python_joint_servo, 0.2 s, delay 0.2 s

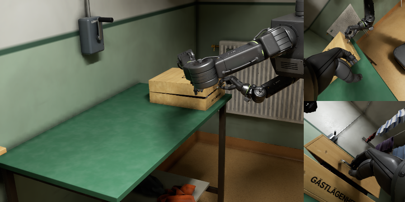R joints 19 41 -71 101 -94 -60 129, 489 -101 918, 91 26 -32, 32 7 95, 5, tips 13 30 104, 20 48 105, 5 49 105, -9 34 55, -18 33 50. L joints 58 61 -68 111 95 -58 -37, 449 171 968, 0 0 -100, -20 98 0, 35, tips 12 -16 104, 20 -63 105, 5 -63 105, -8 -34 56, -18 -32 50. Torso joints 780. Base. Camera -521 1599 1532, 62 -71 -33, -76 -65 -4
right.servo_j([0.327, 0.717, -1.243, 1.764, -1.649, -1.039, 2.249])
right.gripper.move(0.005)
right.move_thumb(0.013, 0.030, 0.104)
right.move_index(0.020, 0.048, 0.105)
right.move_middle(0.005, 0.049, 0.105)
right.move_ring(-0.009, 0.034, 0.055)
right.move_little(-0.018, 0.033, 0.050)
left.servo_j([1.009, 1.060, -1.186, 1.945, 1.652, -1.016, -0.643])
left.gripper.move(0.035)
left.move_thumb(0.012, -0.016, 0.104)
left.move_index(0.020, -0.063, 0.105)
left.move_middle(0.005, -0.063, 0.105)
left.move_ring(-0.008, -0.034, 0.056)
left.move_little(-0.018, -0.032, 0.050)
torso.move(0.780)
base.move(0.000, 0.000, 0.000)

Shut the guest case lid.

right.servo_j([0.323, 0.703, -1.252, 1.727, -1.679, -1.056, 2.282])
right.gripper.move(0.002)
right.move_thumb(0.013, 0.034, 0.104)
right.move_ring(-0.009, 0.033, 0.055)
right.move_little(-0.018, 0.033, 0.049)
left.move_thumb(0.012, -0.015, 0.104)
left.move_index(0.020, -0.062, 0.105)
left.move_middle(0.005, -0.064, 0.105)
left.move_ring(-0.008, -0.033, 0.056)
